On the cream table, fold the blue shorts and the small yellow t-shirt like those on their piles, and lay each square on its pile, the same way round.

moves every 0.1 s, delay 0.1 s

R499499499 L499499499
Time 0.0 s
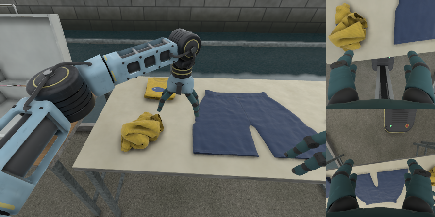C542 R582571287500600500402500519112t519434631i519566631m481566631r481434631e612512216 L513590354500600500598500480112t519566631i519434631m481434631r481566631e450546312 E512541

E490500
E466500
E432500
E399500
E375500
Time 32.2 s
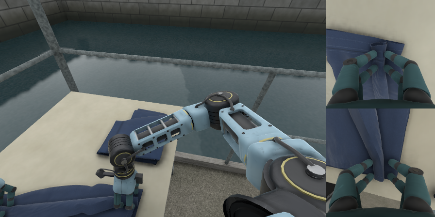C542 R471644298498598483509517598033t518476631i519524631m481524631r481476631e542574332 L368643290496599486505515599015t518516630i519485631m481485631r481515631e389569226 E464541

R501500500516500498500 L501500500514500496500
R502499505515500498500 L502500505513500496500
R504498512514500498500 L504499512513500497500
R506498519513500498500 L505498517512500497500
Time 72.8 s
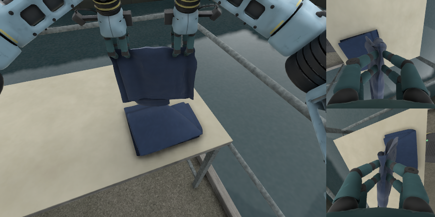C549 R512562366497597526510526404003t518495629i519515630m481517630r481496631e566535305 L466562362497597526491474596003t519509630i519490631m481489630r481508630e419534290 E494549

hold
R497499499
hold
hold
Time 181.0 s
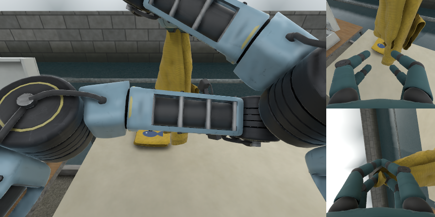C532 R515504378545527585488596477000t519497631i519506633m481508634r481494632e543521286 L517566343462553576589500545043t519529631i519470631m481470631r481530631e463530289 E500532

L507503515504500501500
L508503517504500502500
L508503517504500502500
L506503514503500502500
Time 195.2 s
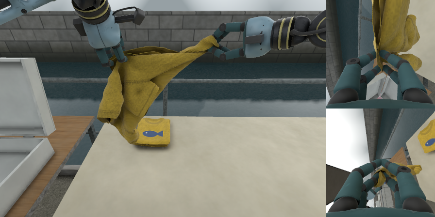C532 R535517361426521564516598486000t519497631i519506633m481508634r481494632e612549274 L468525356501577564515563424000t520504632i519489632m481497631r481512630e414516277 E500532

R503503497500492500500 L495490499498508508500t498476485
R501502498 L497494499
L498497499500502502500
hold
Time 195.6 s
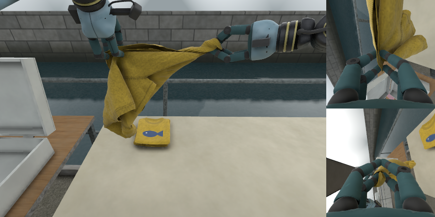C532 R536519360420521557517598488000t519497631i519506633m481508634r481494632e611551274 L466521357500579562500562421000t520504632i519489632m481497631r481512630e416515277 E500532

hold
hold
hold
hold
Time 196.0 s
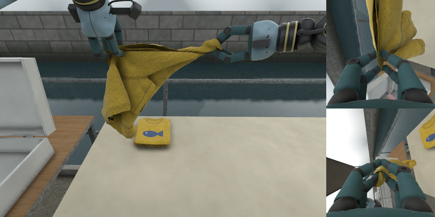C532 R536519360420521556517598488000t519497631i519506633m481508634r481494632e611551275 L466521357500579562500562421000t520504632i519489632m481497631r481512630e416515277 E500532

hold
hold
hold
hold
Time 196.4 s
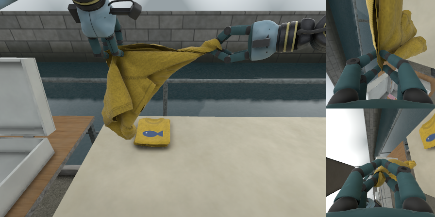C532 R536519360420521556517598488000t519497631i519506633m481508634r481494632e611551275 L466521357500579562500562421000t520504632i519489632m481497631r481512630e416515277 E500532

hold
hold
hold
hold
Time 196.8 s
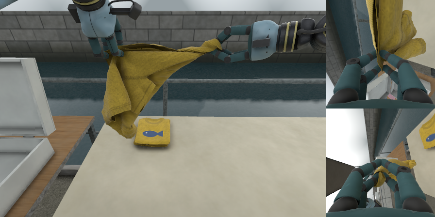C532 R536519360420521556517598488000t519497631i519506633m481508634r481494632e611551275 L466521357500579562500562421000t520504632i519489632m481497631r481512630e416515277 E500532

hold
hold
hold
hold
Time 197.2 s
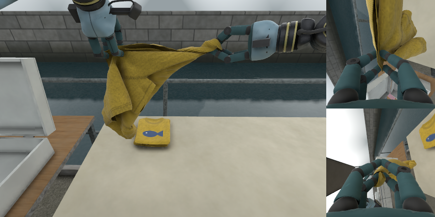C532 R536519360420521556517598488000t519497631i519506633m481508634r481494632e611551275 L466521357500579562500562421000t520504632i519489632m481497631r481512630e416515277 E500532

hold
hold
hold
hold
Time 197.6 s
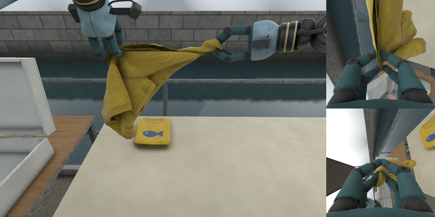C532 R536519360420521556517598488000t519497631i519506633m481508634r481494632e611551275 L466521357500579562500562421000t520504632i519489632m481497631r481512630e416515277 E500532

hold
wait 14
Lt498504497i500498498m500502497r500488495
Lt498507498i500495499
Lt499508498
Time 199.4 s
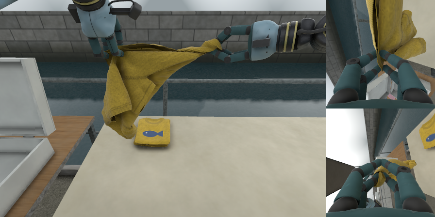C532 R536519360420521556517598488000t519497631i519506633m481508634r481494632e611551275 L466521357500579562500562421000t520505631i519489632m481496631r481512630e416515277 E500532

Lt500513501i500493500m500506496r500488495
Lt500514502i500492501m500508496r500488495
Lt500515501i500492500
Li500492500m500509495
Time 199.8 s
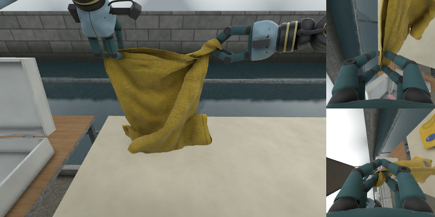C532 R536519360420521556517598488000t519497631i519506633m481508634r481494632e611551275 L466521357500579562500562421019t519518630i519482631m481493630r481509630e416515277 E500532

Lt500506500i500492500
hold
Lr500488494
Lm500510495
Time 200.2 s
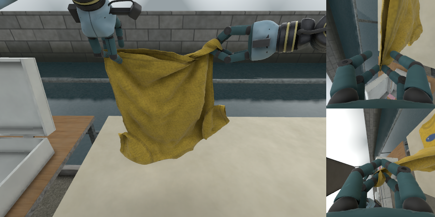C532 R536519360420521556517598488000t519497631i519506633m481508634r481494632e611551275 L466521357500579562500562421039t519528631i519473631m481492630r481509630e416515277 E500532

hold
hold
hold
hold
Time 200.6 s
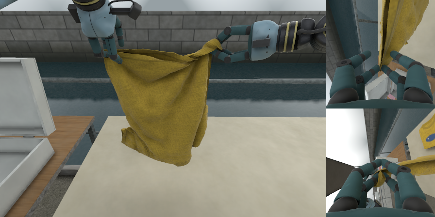C532 R536519360420521556517598488000t519497631i519506633m481508634r481494632e611551275 L466521357500579562500562421040t519528631i519472631m481492630r481509630e416515277 E500532

hold
hold
hold
hold
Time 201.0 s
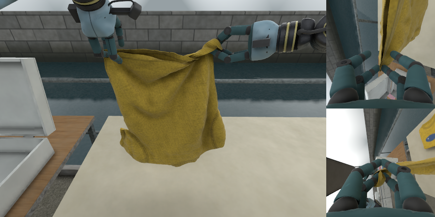C532 R536519360420521556517598488000t519497631i519506633m481508634r481494632e611551275 L466521357500579562500562421040t519528631i519472631m481492630r481509630e416515277 E500532

hold
hold
hold
hold
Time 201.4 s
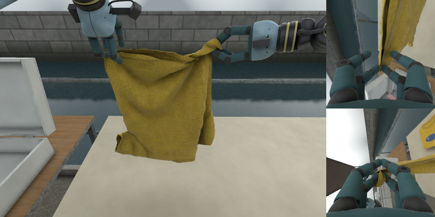C532 R536519360420521556517598488000t519497631i519506633m481508634r481494632e611551275 L466521357500579562500562421040t519528631i519472631m481492630r481509630e416515277 E500532

hold
hold
hold
hold
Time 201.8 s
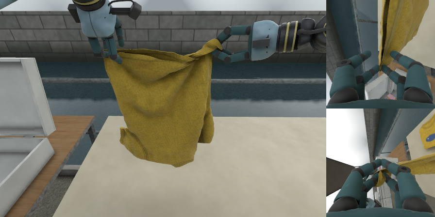C532 R536519360420521556517598488000t519497631i519506633m481508634r481494632e611551275 L466521357500579562500562421040t519528631i519472631m481492630r481509630e416515277 E500532

hold
hold
hold
hold
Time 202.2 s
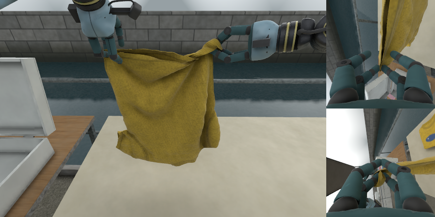C532 R536519360420521556517598488000t519497631i519506633m481508634r481494632e611551275 L466521357500579562500562421040t519528631i519472631m481492630r481509630e416515277 E500532

hold
hold
hold
hold
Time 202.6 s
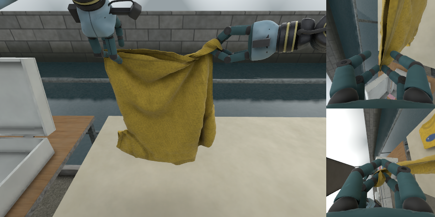C532 R536519360420521556517598488000t519497631i519506633m481508634r481494632e611551275 L466521357500579562500562421040t519528631i519472631m481492630r481509630e416515277 E500532

hold
hold
hold
hold
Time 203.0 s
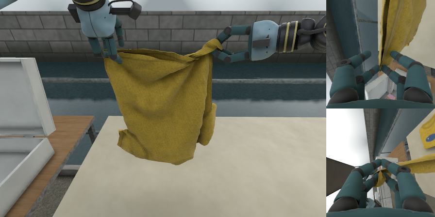C532 R536519360420521556517598488000t519497631i519506633m481508634r481494632e611551275 L466521357500579562500562421040t519528631i519472631m481492630r481509630e416515277 E500532

hold
hold
hold
hold
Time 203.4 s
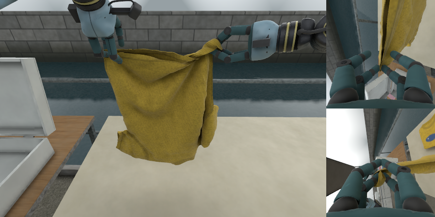C532 R536519360420521556517598488000t519497631i519506633m481508634r481494632e611551275 L466521357500579562500562421040t519528631i519472631m481492630r481509630e416515277 E500532

hold
hold
hold
hold
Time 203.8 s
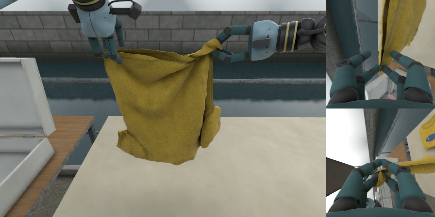C532 R536519360420521556517598488000t519497631i519506633m481508634r481494632e611551275 L466521357500579562500562421040t519528631i519472631m481492630r481509630e416515277 E500532

hold
hold
hold
hold
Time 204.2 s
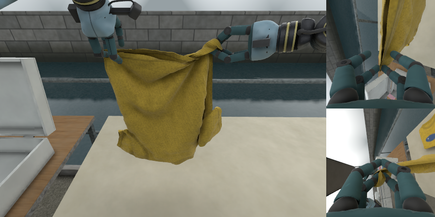C532 R536519360420521556517598488000t519497631i519506633m481508634r481494632e611551275 L466521357500579562500562421040t519528631i519472631m481492630r481509630e416515277 E500532

hold
hold
hold
hold
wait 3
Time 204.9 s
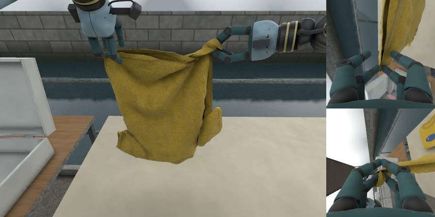C532 R536519360420521556517598488000t519497631i519506633m481508634r481494632e611551275 L466521357500579562500562421040t519528631i519472631m481492630r481509630e416515277 E500532

hold
hold
hold
hold
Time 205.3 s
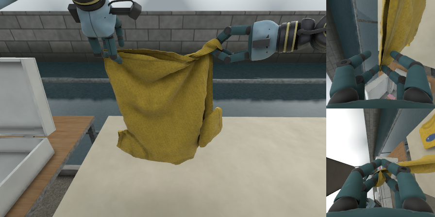C532 R536519360420521556517598488000t519497631i519506633m481508634r481494632e611551275 L466521357500579562500562421040t519528631i519472631m481492630r481509630e416515277 E500532

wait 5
R499500498497500502500
R499501498494501504500
R499502498489503508500
R499503498486504510500
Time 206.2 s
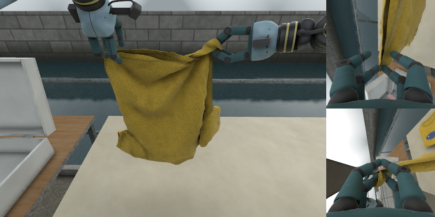C532 R536519360420521556514598484000t519497631i519506633m481508634r481494632e611551275 L466521357500579562500562421040t519528631i519472631m481492630r481509630e416515277 E500532

R499503497483505512500
R499503497482505513500
R499502497482505513500
R500502497482505513500
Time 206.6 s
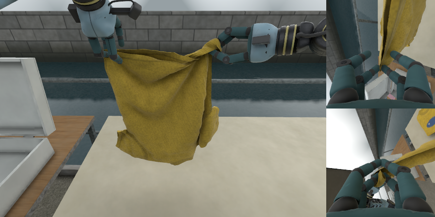C532 R536520360420521556499594465000t519497631i519506633m481508634r481494632e612551274 L466521357500579562500562421040t519528631i519472631m481492630r481509630e416515277 E500532

R499503497482504513500
R499503497482504513500
R499502496482504512500
R499501496482505512500
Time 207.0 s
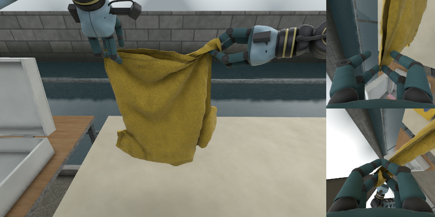C532 R536522359420521556482581444000t519497631i519506633m481508634r481494632e613551272 L466521357500579562500562421040t519528631i519472631m481492630r481509630e416515277 E500532

R499501496482505512500
R499501497482505513500e501496498
R499501496482505513500
R498501496482505513500
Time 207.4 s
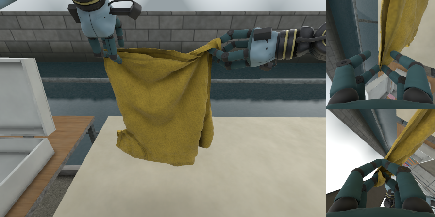C532 R536522359420521556469566432000t519497631i519506633m481508634r481494632e614550272 L466521357500579562500562421040t519528631i519472631m481492630r481509630e416515277 E500532

R497501495482504513500
R497501496482504512500
R498501496482504512500
R498501496483505512500
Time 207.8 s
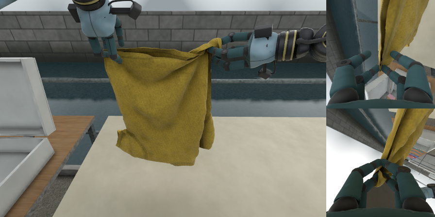C532 R535523358420521556457545422000t519497631i519506633m481508634r481494632e614550270 L466521357500579562500562421040t519528631i519472631m481492630r481509630e416515277 E500532

R497501495483505513500
R497500495482505513500
R497500495482505513500
R497499495482504513500
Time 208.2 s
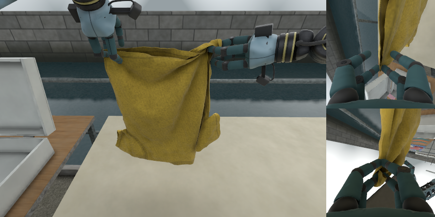C532 R535523357420521556447520418000t519497631i519506633m481508634r481494632e615549269 L466521357500579562500562421040t519528631i519472631m481492630r481509630e416515277 E500532

R497500496482504513500
R497500496482504513500
R497499496482505512500
R497498495482505512500
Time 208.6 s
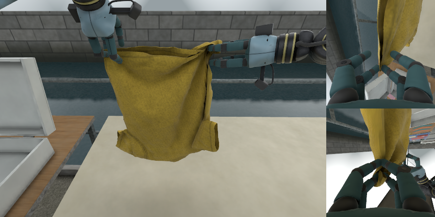C532 R534524356420521556442494419000t519497631i519506633m481508634r481494632e615549269 L466521357500579562500562421040t519528631i519472631m481492630r481509630e416515277 E500532

R497498495482505512500
R497498495482505513500
R497498496483505513500
R497497496483505513500
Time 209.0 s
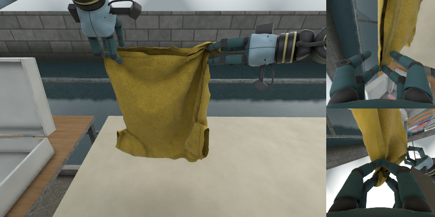C532 R533523355420521556440466428000t519497631i519506633m481508634r481494632e616547268 L466521357500579562500562421040t519528631i519472631m481492630r481509630e416515277 E500532

R497498496482504513500
R497497496482504513500
R497497496482504513500e500494498
R497497496482505512500
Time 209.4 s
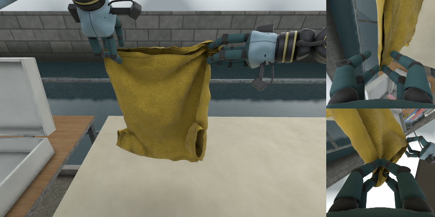C532 R533522354420520556443446438000t519497631i519506633m481508634r481494632e616547267 L466521357500579562500562421040t519528631i519472631m481492630r481509630e416515277 E500532

R497498497482505512500
R497497497482505512500
R497497497482504513500
R498497497482504513500
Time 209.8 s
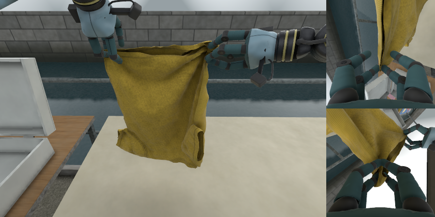C532 R532522353420521556449426455000t519497631i519506633m481508634r481494632e616545267 L466521357500579562500562421040t519528631i519472631m481492630r481509630e416515277 E500532

R498497497483505513500
R498496497483505513500
R498496498482505513500
R498495498482504513500
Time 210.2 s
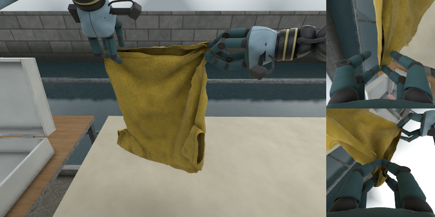C532 R531521353420520556460412475000t519497631i519506633m481508634r481494632e616544266 L466521357500579562500562421040t519528631i519472631m481492630r481509630e416515277 E500532

R498495498482504512500
R498496498483505512500
R498497498485504510500
R498497498489503508500
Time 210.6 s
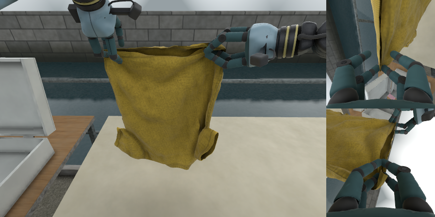C532 R531520353420521556472404496000t519497631i519506633m481508634r481494632e616542266 L466521357500579562500562421040t519528631i519472631m481492630r481509630e416515277 E500532

R498497498493502505500
hold
hold
hold
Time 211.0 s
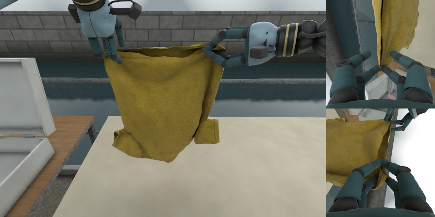C532 R531519353420521556478403505000t519497631i519506633m481508634r481494632e615541266 L466521357500579562500562421040t519528631i519472631m481492630r481509630e416515277 E500532

hold
hold
hold
hold
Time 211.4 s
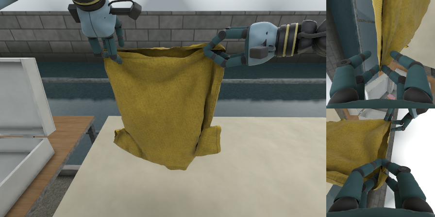C532 R531519353420521556478403505000t519497631i519506633m481508634r481494632e615541266 L466521357500579562500562421040t519528631i519472631m481492630r481509630e416515277 E500532

hold
hold
hold
hold
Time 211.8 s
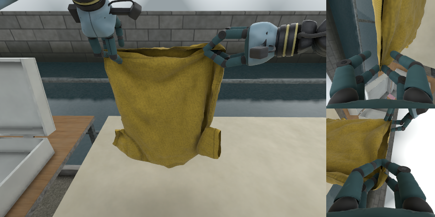C532 R531519353420521556478403505000t519497631i519506633m481508634r481494632e615541266 L466521357500579562500562421040t519528631i519472631m481492630r481509630e416515277 E500532

hold
hold
hold
hold
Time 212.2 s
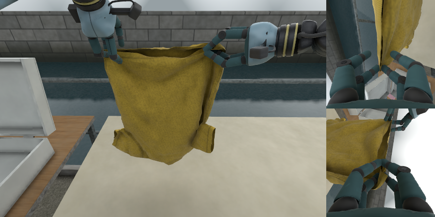C532 R531519353420521556478403505000t519497631i519506633m481508634r481494632e615541266 L466521357500579562500562421040t519528631i519472631m481492630r481509630e416515277 E500532

hold
hold
hold
hold
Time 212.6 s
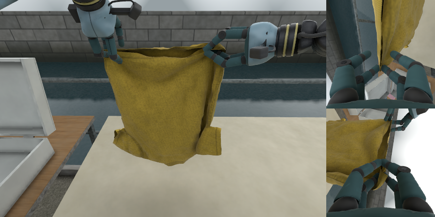C532 R531519353420521556478403505000t519497631i519506633m481508634r481494632e615541266 L466521357500579562500562421040t519528631i519472631m481492630r481509630e416515277 E500532

hold
hold
hold
hold
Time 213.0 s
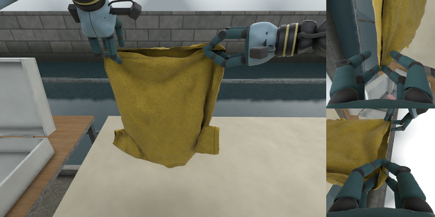C532 R531519353420521556478403505000t519497631i519506633m481508634r481494632e615541266 L466521357500579562500562421040t519528631i519472631m481492630r481509630e416515277 E500532

hold
hold
hold
hold
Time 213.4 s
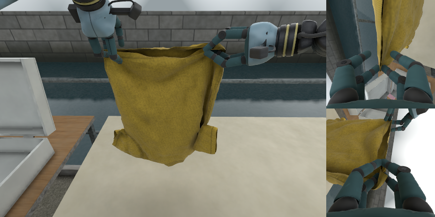C532 R531519353420521556478403505000t519497631i519506633m481508634r481494632e615541266 L466521357500579562500562421040t519528631i519472631m481492630r481509630e416515277 E500532

hold
R500499492 L499499492499500500500
R501499484500499499500 L499499484
R503499473499499498500 L499499473498500500500
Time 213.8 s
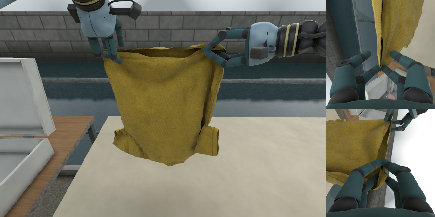C532 R531519352420521556478403505000t519497631i519506633m481508634r481494632e616541266 L466521356500579561500561421040t519528631i519472631m481492630r481509630e416515277 E500532

R504499465498498497500 L499499465497500500500
R504499460498498497500 L498499461496500500500
R504500459498497497500 L498499459496500500500e487496487
R503500459498497497500 L498500460496500500500e488496486
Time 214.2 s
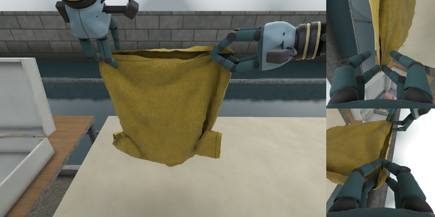C532 R532519341420524554475403506000t519497631i519506633m481508634r481494632e619543260 L466521345500581559500559419040t519528631i519472631m481492630r481509630e412514274 E500532

R504500459498497497500 L498500460496500500500
R504500459498498497500 L499500460496500500500
R504500459498498497500 L498499459496500500500
R503500458498497497500 L499499459496500500500
